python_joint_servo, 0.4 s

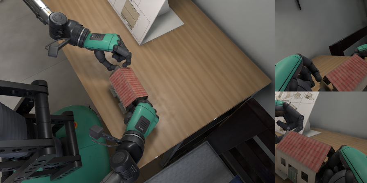R joints 4 40 -31 104 89 -30 -26, 403 -56 12, -4 64 -77, 82 46 34, 0, tips 21 44 81, 17 50 125, 6 43 74, -10 40 66, -22 39 60. L joints 19 58 -63 125 -34 -29 101, 399 49 67, 36 -50 -79, -83 22 -52, 5, tips 17 -32 107, 18 -61 108, 7 -44 74, -10 -40 66, -22 -39 59. Torso joints 298. Base. Camera 362 -306 659, 9 41 -91, 96 -28 -3
right.servo_j([0.074, 0.705, -0.543, 1.816, 1.553, -0.528, -0.449])
right.gripper.move(0.000)
right.move_thumb(0.021, 0.044, 0.081)
right.move_index(0.017, 0.050, 0.125)
right.move_middle(0.006, 0.043, 0.074)
right.move_ring(-0.010, 0.040, 0.066)
right.move_little(-0.022, 0.039, 0.060)
left.servo_j([0.332, 1.012, -1.091, 2.181, -0.601, -0.502, 1.763])
left.gripper.move(0.005)
left.move_thumb(0.017, -0.032, 0.107)
left.move_index(0.018, -0.061, 0.108)
left.move_middle(0.007, -0.044, 0.074)
left.move_ring(-0.010, -0.040, 0.066)
left.move_little(-0.022, -0.039, 0.059)
torso.move(0.298)
base.move(0.000, 0.000, 0.000)

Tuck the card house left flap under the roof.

right.servo_j([0.080, 0.695, -0.551, 1.796, 1.549, -0.531, -0.456])
right.move_index(0.013, 0.062, 0.127)
right.move_ring(-0.010, 0.040, 0.067)
left.servo_j([0.374, 1.000, -1.129, 2.178, -0.582, -0.521, 1.757])
left.move_thumb(0.017, -0.033, 0.106)
left.move_index(0.018, -0.062, 0.109)
left.move_middle(0.007, -0.043, 0.073)
left.move_ring(-0.010, -0.040, 0.065)
left.move_little(-0.021, -0.040, 0.059)
torso.move(0.297)
